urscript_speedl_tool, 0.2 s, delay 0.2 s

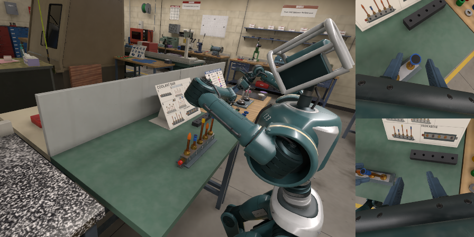R 368 322 1156, -60 79 14, 22 -1 98, 50. L 252 407 991, -8 77 64, 99 1 11, 50. Base. Camera 586, 4 42 91, 99 -10 0

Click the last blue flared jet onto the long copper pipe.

speedl(in_tool([0.000, 0.000, 0.000, 0.00, 0.00, 0.00]), a=5) # right
rq_move(140) # right
speedl(in_tool([-0.051, -0.113, -0.198, 0.12, 0.01, -0.13]), a=5) # left
rq_move(139) # left
set_base([0.000, 0.000, 0.00])
